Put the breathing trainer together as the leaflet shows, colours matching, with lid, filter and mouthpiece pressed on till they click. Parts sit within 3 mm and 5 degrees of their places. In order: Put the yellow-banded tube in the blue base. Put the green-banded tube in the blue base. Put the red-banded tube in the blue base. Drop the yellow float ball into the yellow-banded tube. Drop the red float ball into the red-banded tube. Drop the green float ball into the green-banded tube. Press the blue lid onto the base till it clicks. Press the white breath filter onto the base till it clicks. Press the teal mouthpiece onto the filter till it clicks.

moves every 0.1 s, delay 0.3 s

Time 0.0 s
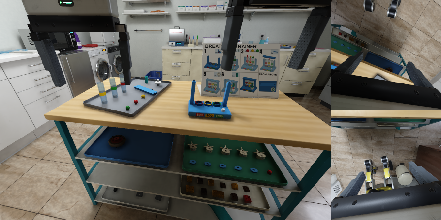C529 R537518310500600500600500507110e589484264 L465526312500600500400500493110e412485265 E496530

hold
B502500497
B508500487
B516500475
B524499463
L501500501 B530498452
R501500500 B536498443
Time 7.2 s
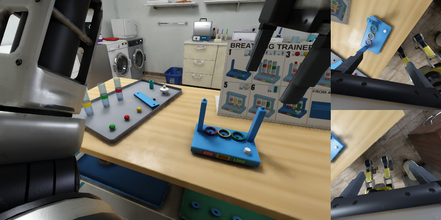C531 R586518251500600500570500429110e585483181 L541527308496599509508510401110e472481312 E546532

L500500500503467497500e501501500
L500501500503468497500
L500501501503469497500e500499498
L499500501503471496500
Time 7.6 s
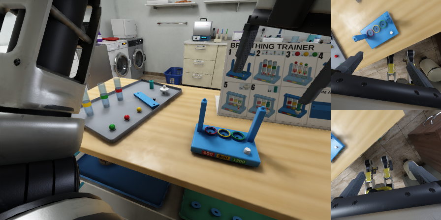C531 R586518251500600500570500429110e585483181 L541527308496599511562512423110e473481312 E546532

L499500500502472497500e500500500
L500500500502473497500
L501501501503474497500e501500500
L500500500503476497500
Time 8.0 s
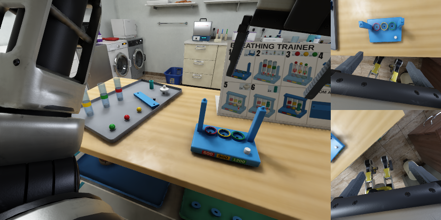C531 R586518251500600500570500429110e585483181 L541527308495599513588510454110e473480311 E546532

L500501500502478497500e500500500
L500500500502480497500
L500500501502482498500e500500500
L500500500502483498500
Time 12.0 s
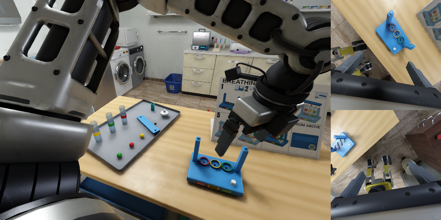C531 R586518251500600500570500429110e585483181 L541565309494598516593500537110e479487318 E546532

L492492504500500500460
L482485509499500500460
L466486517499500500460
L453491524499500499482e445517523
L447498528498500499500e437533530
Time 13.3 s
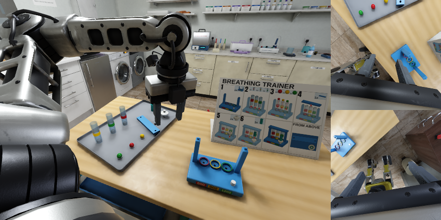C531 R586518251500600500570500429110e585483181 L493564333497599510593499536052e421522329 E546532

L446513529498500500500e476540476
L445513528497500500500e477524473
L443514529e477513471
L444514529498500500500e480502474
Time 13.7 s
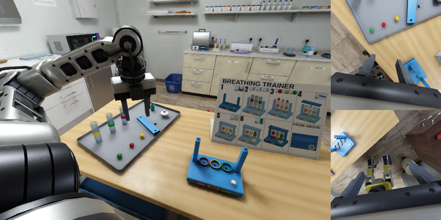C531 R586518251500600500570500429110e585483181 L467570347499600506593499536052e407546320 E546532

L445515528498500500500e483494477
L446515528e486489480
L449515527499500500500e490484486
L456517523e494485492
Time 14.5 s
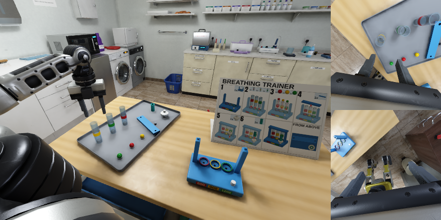C531 R586518251500600500570500429110e585483181 L425583368500600500593500536052e395543304 E546532

hold
hold
L501510499499499500500
L501521499
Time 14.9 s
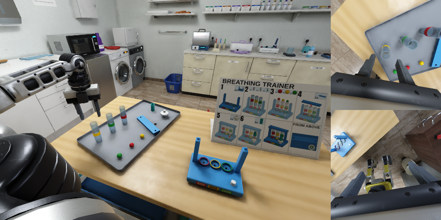C531 R586518251500600500570500429110e585483181 L420588371500600500593500536052e395543304 E546532

L500525499
L500525499
L500520499
L500513500
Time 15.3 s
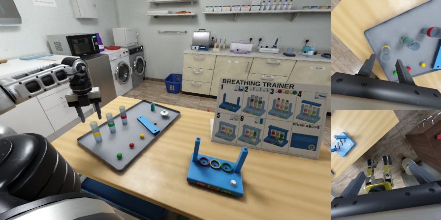C531 R586518251500600500570500429110e585483181 L420594370500600499593500537052e394543303 E546532

L500506500
hold
hold
L501499501500500500465
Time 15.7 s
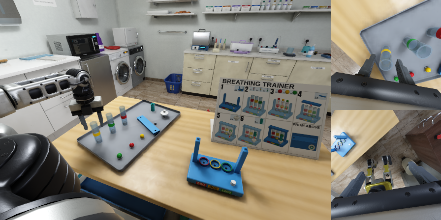C531 R586518251500600500570500429110e585483181 L420602370500600499593500537052e394543303 E546532

Le501504501
L500500500
hold
hold
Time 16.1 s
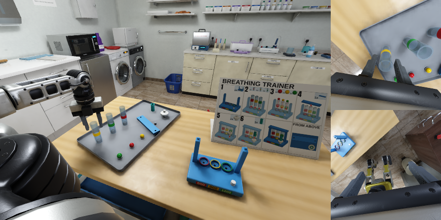C531 R586518251500600500570500429110e585483181 L420602370500600499593500537029e394544303 E546532

hold
L500488500
L500473500
L503458499501501500500
L508448498
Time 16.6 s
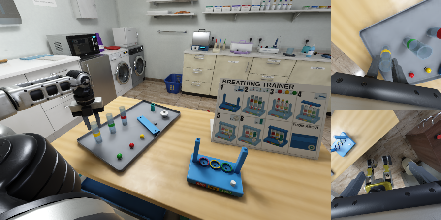C531 R586518251500600500570500429110e585483181 L420601370500600499593500537029e394544303 E546532

L517444495501501500500
Re500501500 L528446491501501500500e506488511
Re499501500 L539453487501502500500e508482512
L548462485501502500500e511482515
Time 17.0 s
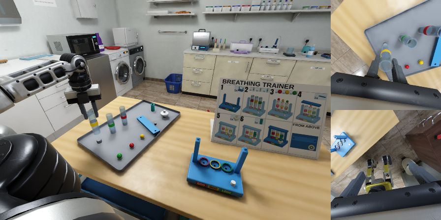C531 R586518251500600500570500429110e585483181 L423581369500600501593499536029e395542305 E546532

L554471483502502499500e513485517
L554479483502502499500e515490519
L539488487
L522496493500501499500
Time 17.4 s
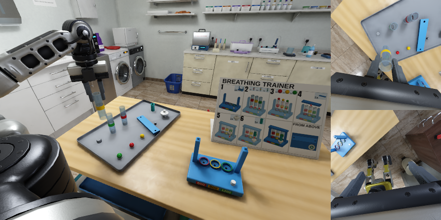C531 R586517251500600500570500429110e585483181 L441561364500600504594499534029e400534311 E546532

L514498496
L513497496
L513497495501501500500
L513498496
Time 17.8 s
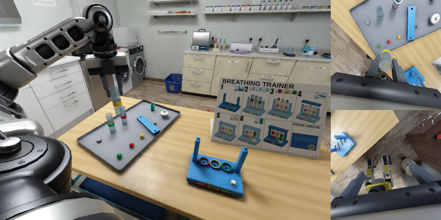C531 R586518251500600500570500429110e585483181 L456557359501600505595497532029e404534317 E546532

L513498496e508500506
L514498496e506498505
Re501499499 L513498496e506497505
L511499496501500499500e504496502
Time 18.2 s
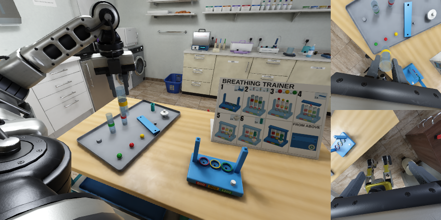C531 R586518251500600500570500429110e585483181 L462556357501600506595497531029e407535321 E546532

L510500496e507506505
Re500502500 L509498497501501500500e501487499
L509499498
L513498496
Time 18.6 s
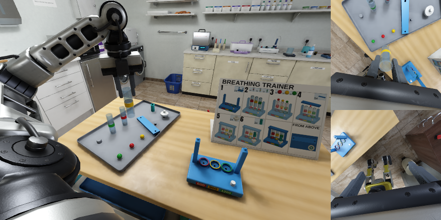C531 R586518251500600500570500429110e585483181 L467556355502600507595496531029e410536323 E546532

L514498496
L511499497500501499500
L509499498
L509500497
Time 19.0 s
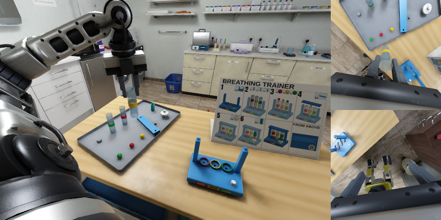C531 R586518251500600500570500429110e585483181 L471555354501600508595497530029e410524321 E546532

L509499497501500500500
L509499497
L510499497
L513500496
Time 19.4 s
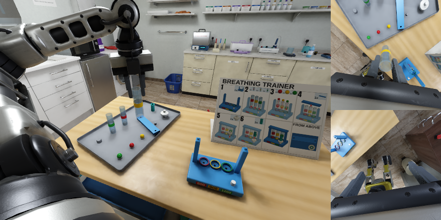C531 R586518251500600500570500429110e585483181 L476555352502600508595496529029e411519320 E546532

L531499490502501499500
L551500484503502499500
L560503480502503499500
R501500500 L562506480502503498500
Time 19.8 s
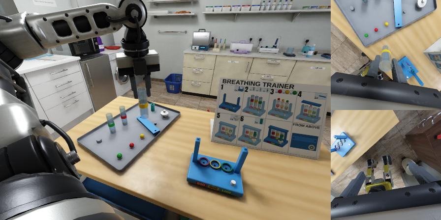C531 R586518251500600500570500429110e586483181 L482554350502600509595495529029e416509320 E546532

L561509481502502498500e554474505
L560512481502502498500e555490511
L558518481502502499500e553506518
L555525482502502499500e552518522
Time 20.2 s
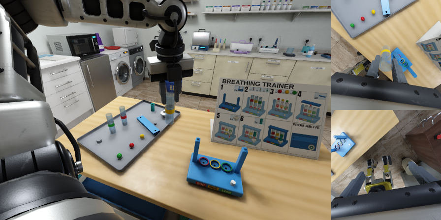C531 R586518251500600500570500429110e585483181 L511557341503599513597494525029e439492322 E546532

L548535485502501498500e548524520
L539542488502501498500e541525516
L525543493e530520510
L512540497501501499500e519516507
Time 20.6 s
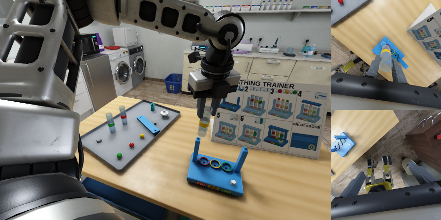C531 R586517251500600500570500429110e585483181 L533566333504599515597493522029e463498330 E546532

L504530500e510514506
L501520501e504510505
L500511501
hold
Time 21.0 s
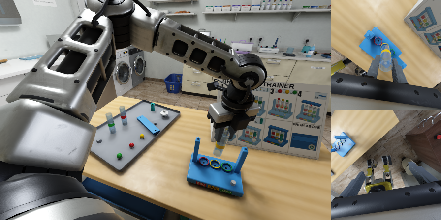C531 R586518251500600500570500429110e585483181 L542585330505598517598491520029e473506333 E546532

hold
hold
hold
L500507500
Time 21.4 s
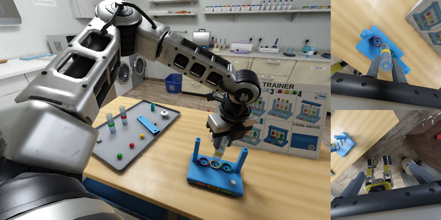C531 R586518251500600500570500429110e585483181 L542588331506598517598491520029e474507334 E546532

L499514499501500499500e502508503
L499514499
L500509500
L500506499
L500504498
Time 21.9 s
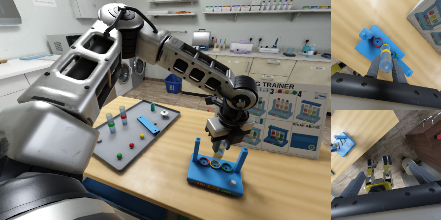C531 R586518251500600500570500429110e585483181 L542593330506598518597490520029e474509335 E546532

L500503499
L500503500
L500503500499500501500
L500502501497500501500
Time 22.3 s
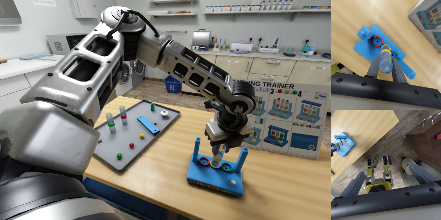C531 R586518251500600500570500429110e585483181 L542595330506598518597490520029e475510335 E546532

L501501504494500502500e497510505
L502501507491500503500e499512505
L503501508489500503500e500511504
L503501507490500503500
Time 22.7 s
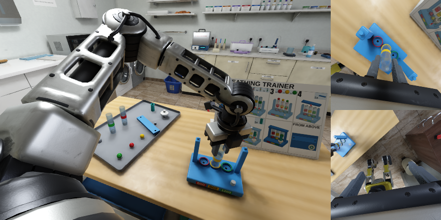C531 R586518251500600500570500429110e585483181 L542595331505599513598493520029e475512336 E546532

L501501505494500502500
hold
hold
hold
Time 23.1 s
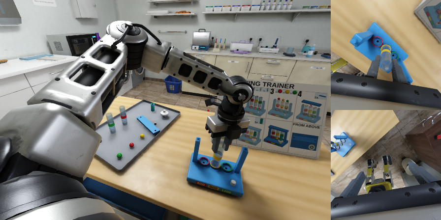C531 R586517251500600500570500429110e585483181 L543596334500600499598500521029e475516337 E546532

L500500500500500500510
hold
hold
hold
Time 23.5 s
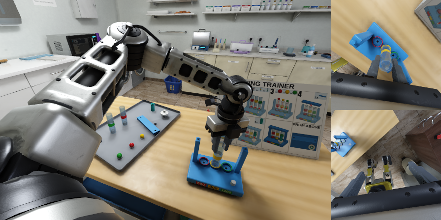C531 R586517251500600500570500429110e585483181 L543596334500600499598500521039e475516337 E546532

L500498500
L500487500
L498473501500501500500
L487461506500502500500
L474456512500503500513e467487499
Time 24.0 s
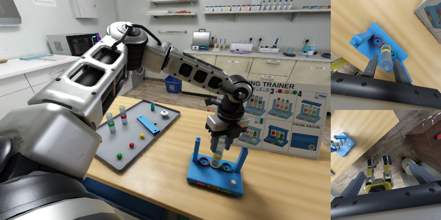C531 R586518251500600500570500429110e585483181 L543592334501600499598500521039e475515337 E546532

L461462519500505500500e455494501
L451472523500506500500e449500500
L446481526500506501500e447508499
L444487527500507501500e448515497
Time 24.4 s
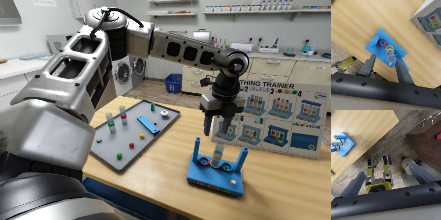C531 R586518251500600500570500429110e585483181 L530575340501600500599499515052e461510337 E546532

L443492527500507501500
L442495527500507501500
L442497528500508501500
L442498528500508501500
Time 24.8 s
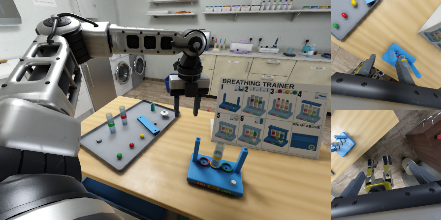C531 R586518251500600500570500429110e585483181 L505569352501600499600499505052e437515335 E546532

L442500528501508501500
L442502528501508501500
L442504528500507501500
L441506528500507501500
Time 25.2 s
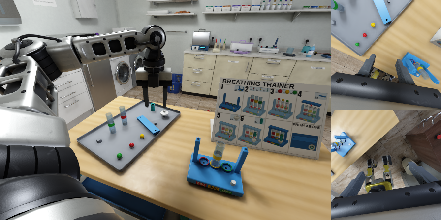C531 R586518251500600500570500429110e585483181 L479568364501600500600499492052e419527329 E546532

L442508528500507501500
L443511528501507501500
L444516527501506501500
L448521525500505501500e494511494
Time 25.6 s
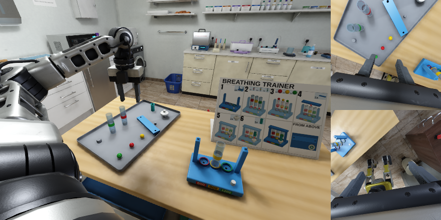C531 R586518251500600500570500429110e585483181 L454571376501600499598499481052e411539324 E546532

L459526520500504501500e495507494
L471529514501503501500e496506496
L483525508501502501500e497505497
L492519504e497503496
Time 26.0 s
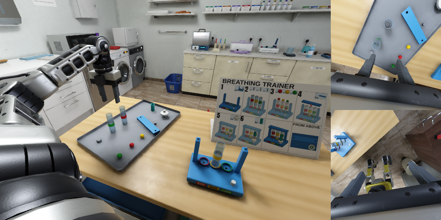C531 R586518251500600500570500429110e585483181 L434581385501600499596498474052e408545321 E546532

L498511502
hold
L500500500
hold
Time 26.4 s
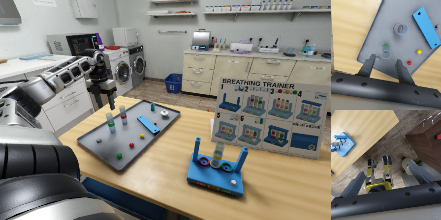C531 R586517251500600500570500429110e585483181 L431588387501600500596499473052e407547320 E546532

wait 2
L500510500500501501500
L501520500
L501525500
L500525500
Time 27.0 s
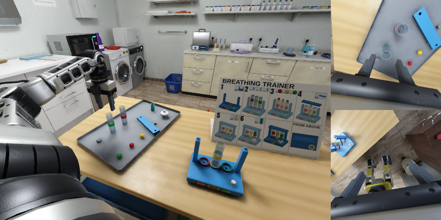C531 R586517251500600500570500429110e585483181 L431588387500600500596500472052e407547320 E546532

L500520500
L500513500
L500506500
hold
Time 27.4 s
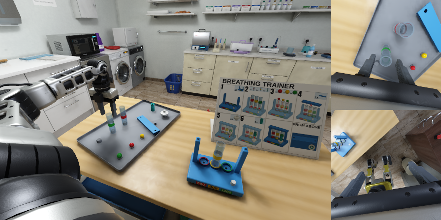C531 R586517251500600500570500429110e585483181 L431599387499600500596500472052e407548319 E546532

hold
L500500500501500500465
hold
L500500500500500500500
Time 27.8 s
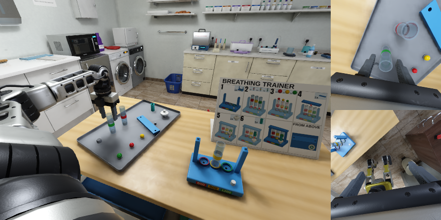C531 R586517251500600500570500429110e585483181 L431601387500600500596500472052e406548319 E546532

hold
hold
hold
L500487500
L503474499
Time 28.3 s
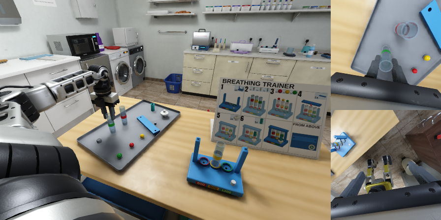C531 R586517251500600500570500429110e585483181 L431601387500600500596500472029e406548319 E546532

L518469494500504500500
L536470490499508499500
L550476489499510499500
L559484489498512498500
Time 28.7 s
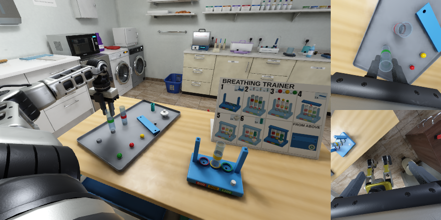C531 R586517251500600500570500429110e586483181 L437591385500600501595500468029e407548320 E546532

L562490490498515498500
L563492491498516498500
L564493492498517497500
L564493493498518497500e539471519
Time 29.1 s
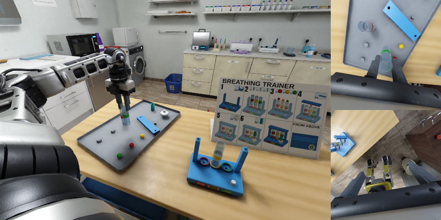C531 R586517251500600500570500429110e585483181 L459584381501600498588498452029e413537326 E546532

L564494493497519498500e545476518
L564496493497520498500e551474515
L564496492498521498500e555473510
L564495491498520498500e557480507
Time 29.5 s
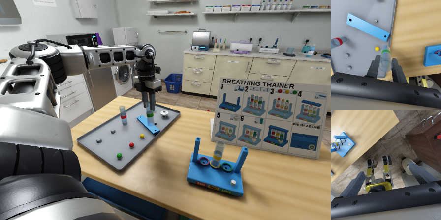C531 R586517251500600500570500429110e585483181 L491581377502600493568493427029e431523335 E546532

L563496488497520498500
L562497485497520498500
L560499481498519499500
L558500475498518499500e550506496
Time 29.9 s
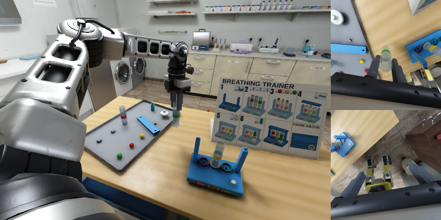C531 R586518251500600500570500429110e585483181 L519580372501599488542488410029e456515338 E546532

L540500478498513499500e532510498
L515500490
L501500499500501499500
hold
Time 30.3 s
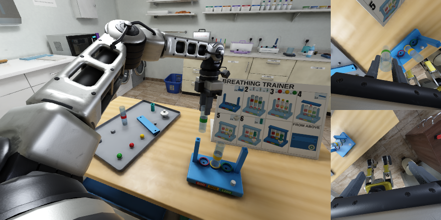C531 R586518251500600500570500429110e585483181 L539579364499599485521486403029e476517337 E546532

hold
hold
L489494497501501500500
L478488494502502500500
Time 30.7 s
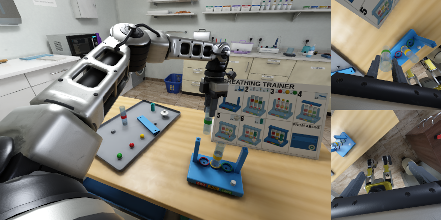C531 R586518251500600500570500429110e585483181 L540579363500599485520485403029e477517337 E546532

L468483491503502500500
L462482489503503500500
L461482486504504500500
L461483483504503501500e454497495
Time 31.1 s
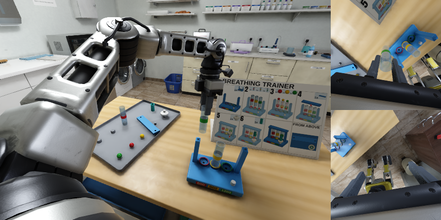C531 R586518251500600500570500429110e585483181 L529574360500599489517489402029e466512337 E546532

L462485478503503501500
L463488475503504500500
L467491474503504500500
L472494475503503500500
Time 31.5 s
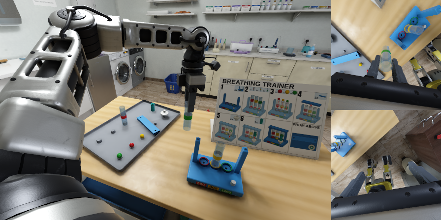C531 R586518251500600500570500429110e585483181 L514567353499600495513495401029e445510335 E546532

L479496480502502501500
L486498486501501501500
L493499494
L498500499500500500500
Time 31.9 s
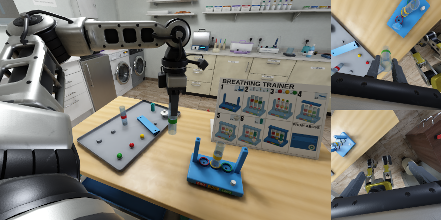C531 R586518251500600500570500429110e586483181 L502564342500600500508500400029e430514331 E546532

L500500500
hold
hold
hold
L498500501
